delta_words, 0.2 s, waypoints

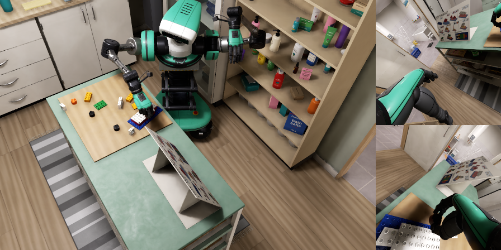R -197 1316 1145, 0 100 0, 60 0 -80, 24, tips 15 25 125, 24 63 126, 6 64 125, -10 41 58, -21 40 52. L 249 1134 1418, 0 100 -1, -6 1 100, 96, tips 15 12 123, 21 -106 124, 4 -106 125, -13 -107 122, -28 -104 102. Base. Camera 1412, 1 78 63, 100 -1 0

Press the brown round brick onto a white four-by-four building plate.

R left 38 up 2 away 4 ccw 8 close 15t502524493i498487496m500489496r500501498l500500500 L right 0 tipaway 0t500500500 B500500500
